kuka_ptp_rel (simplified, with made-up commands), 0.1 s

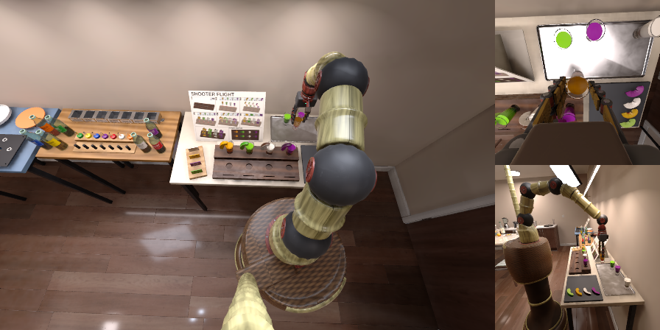R joints 33 21 56 56 0 46 -10, 573 -355 185, 2 -1 -100, -40 -92 0, 49. Torso joints 423. Camera 36 164 1034, 40 -16 -90, -37 -93 0

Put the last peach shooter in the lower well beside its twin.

PTP_REL {A1 -1.89, A2 -3.45, A3 0.93, A4 3.00, A5 -0.01, A6 -0.48, A7 1.89}
GRIP(43.0)
